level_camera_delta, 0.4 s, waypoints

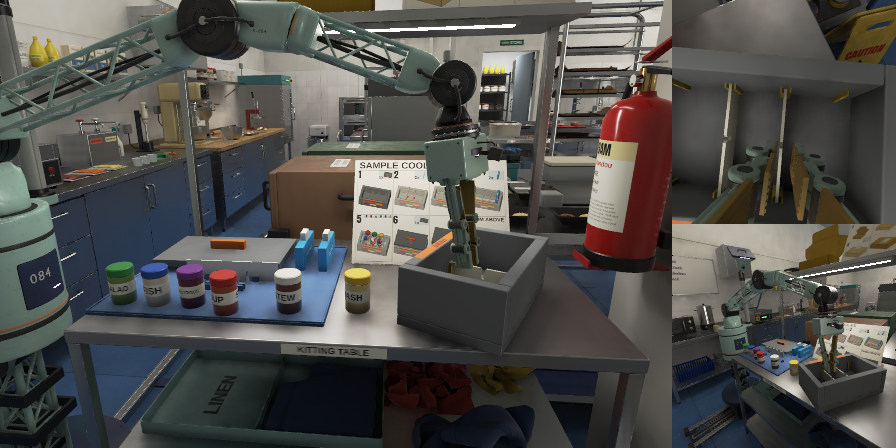R 263 317 841, 13 99 -10, -63 0 -78, 18. Base. Camera 1302, 0 28 96, 100 2 0

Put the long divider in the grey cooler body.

R447441517499531499500 B500500500
